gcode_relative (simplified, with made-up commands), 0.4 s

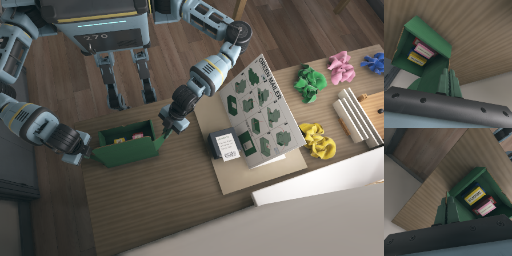R 573 -153 174, -1 0 -100, -89 46 1, 2. L 548 157 172, 28 -42 -86, 82 57 -1, 2. Base. Camera 875 134 1095, -34 14 -93, 21 98 7

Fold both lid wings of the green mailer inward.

T1 G91 G1 X-11.9 Y7.7 Z0.8 A1.7 B-1.2 C-16.3 S0.1
T2 G91 G1 X-13.5 Y-12.0 Z0.4 A0.2 B0.0 C15.8 S0.4
